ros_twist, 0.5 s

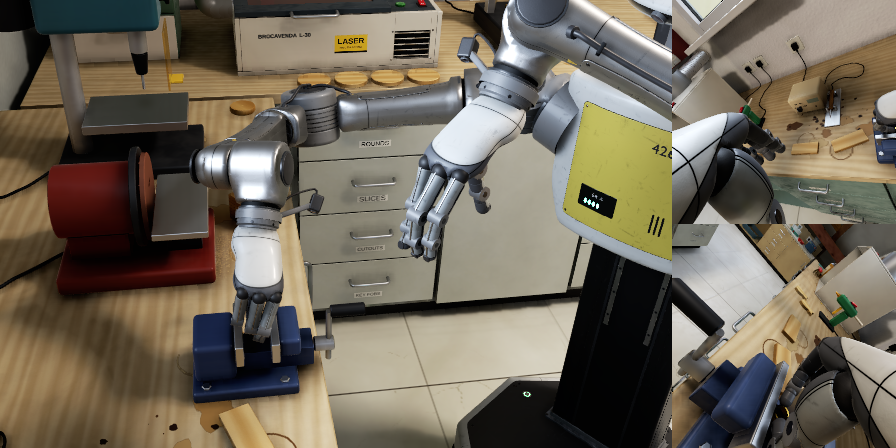R 713 -245 926, 19 -9 -98, 59 81 5, 6, tips 17 33 122, 19 64 124, 7 47 78, -11 43 70. L 599 -19 1171, 0 0 -100, -100 0 0, 104, tips 9 10 133, 25 -112 135, 6 -113 135, -11 -113 131. Camera 1200 404 1645, -59 -59 -55, -71 70 1

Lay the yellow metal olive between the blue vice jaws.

right_twist: {linear: {x: 0.001, y: -0.001, z: -0.030}, angular: {x: 0.00, y: 0.00, z: 0.00}}
right_gripper: {position: 0.004}
right_thumb: {thumb_x: 0.000, thumb_y: 0.000, thumb_z: 0.000}
right_index: {index_x: 0.000, index_y: 0.000, index_z: 0.000}
right_middle: {middle_x: 0.000, middle_y: 0.000, middle_z: 0.000}
right_ring: {ring_x: 0.000, ring_y: 0.000, ring_z: 0.000}
left_twist: {linear: {x: 0.000, y: 0.000, z: 0.000}, angular: {x: 0.00, y: 0.00, z: 0.00}}
left_gripper: {position: 0.104}
left_thumb: {thumb_x: 0.000, thumb_y: 0.000, thumb_z: 0.000}
left_index: {index_x: 0.000, index_y: 0.000, index_z: 0.000}
left_middle: {middle_x: 0.000, middle_y: 0.000, middle_z: 0.000}
left_ring: {ring_x: 0.000, ring_y: 0.000, ring_z: 0.000}
